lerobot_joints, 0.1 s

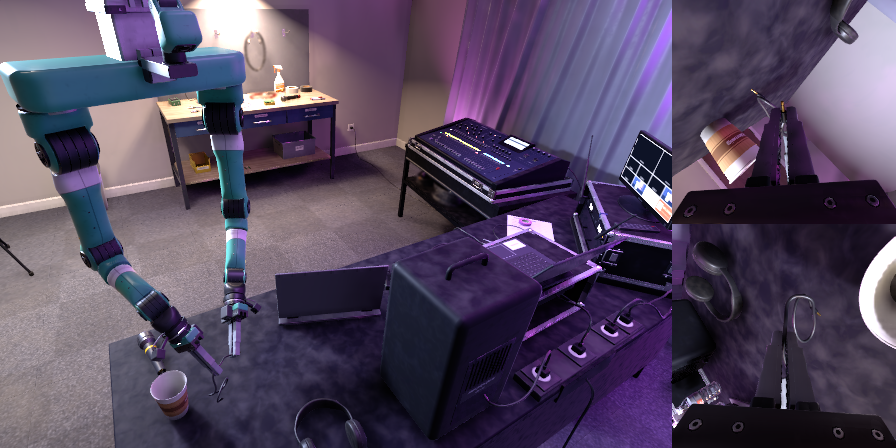R joints -8 -11 94 17 -49 -116, 329 -100 130, 53 30 -80, -72 -34 -60, 4. L joints -41 -8 57 17 18 -59, 292 -22 106, 75 -52 -41, 64 41 64, 6. Torso joints 444. Base. Camera 1018 -356 1007, -60 61 -52, 70 71 2
{"right_j1.pos": -7.7, "right_j2.pos": -11.2, "right_j3.pos": 94.2, "right_j4.pos": 17.1, "right_j5.pos": -49.2, "right_j6.pos": -115.6, "right_grip.pos": 5, "left_j1.pos": -40.6, "left_j2.pos": -8.2, "left_j3.pos": 57.1, "left_j4.pos": 16.8, "left_j5.pos": 17.5, "left_j6.pos": -58.6, "left_grip.pos": 7, "t1.pos": 444.1, "forward.pos": 0.0, "left.pos": 0.0, "turn_left.pos": 0.0}

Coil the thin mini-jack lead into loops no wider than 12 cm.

{"right_j1.pos": -7.6, "right_j2.pos": -11.2, "right_j3.pos": 94.2, "right_j4.pos": 17.3, "right_j5.pos": -49.4, "right_j6.pos": -82.8, "right_grip.pos": 0, "left_j1.pos": -39.7, "left_j2.pos": -11.0, "left_j3.pos": 65.1, "left_j4.pos": 24.0, "left_j5.pos": 12.1, "left_j6.pos": -64.3, "left_grip.pos": 0, "t1.pos": 444.1, "forward.pos": 0.0, "left.pos": 0.0, "turn_left.pos": 0.0}
